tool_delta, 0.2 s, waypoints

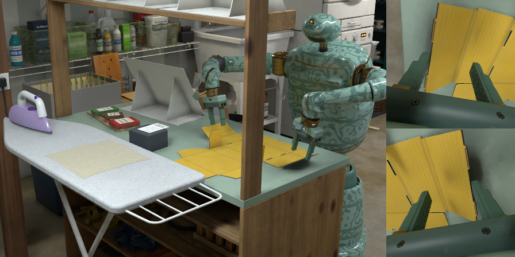R 108 738 2340, 15 97 -18, -60 24 77, 61. L 405 735 1968, -15 97 19, -61 -24 76, 61. Base. Camera 1614, 0 31 95, 100 0 0

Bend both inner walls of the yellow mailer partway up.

R500470481502500500498 L500530481498500500498 B500500500
